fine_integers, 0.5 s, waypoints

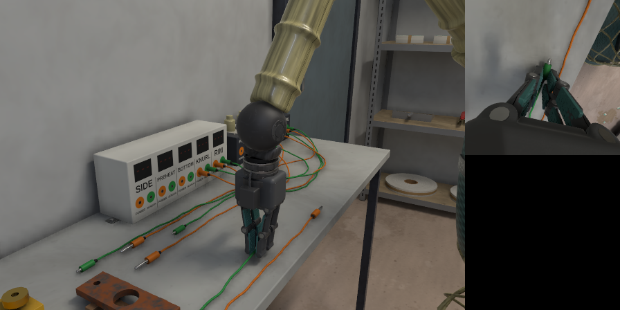R 562 140 31, 0 -2 -100, -95 30 -1, 11. Camera 423 799 433, 26 -91 -32, -96 -28 -1
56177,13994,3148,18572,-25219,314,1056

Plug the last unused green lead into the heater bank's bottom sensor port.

56427,7063,9210,20673,-23558,328,0
